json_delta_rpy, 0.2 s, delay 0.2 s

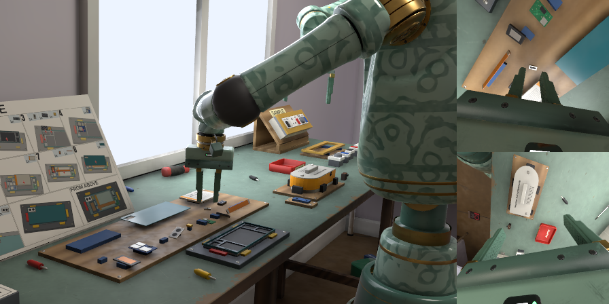R 384 -199 257, 0 1 -100, 88 48 0, 110. L 461 183 40, 1 0 -100, 88 48 1, 28. Camera -214 1259 415, 49 -85 -20, -86 -51 5

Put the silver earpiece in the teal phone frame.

{"left": {"position": {"x": 0.4, "y": -0.2, "z": -5.2}}}
